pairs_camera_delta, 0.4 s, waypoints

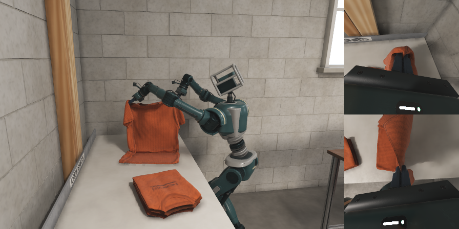R 23 -92 1881, -46 88 6, -27 -21 94, 3. L -322 -86 1837, -78 55 31, 21 -23 95, 3. Base. Camera 1527, 0 -97 -23

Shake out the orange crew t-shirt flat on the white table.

R: position x=+0 y=+0 z=-1 rotation rx=+0.1 ry=+0.0 rz=+0.0 grip=-2 | L: position x=+0 y=+0 z=-1 rotation rx=+0.1 ry=+0.1 rz=+0.1 grip=-2 | base forward=+15 left=-15 turn_left=+0.0
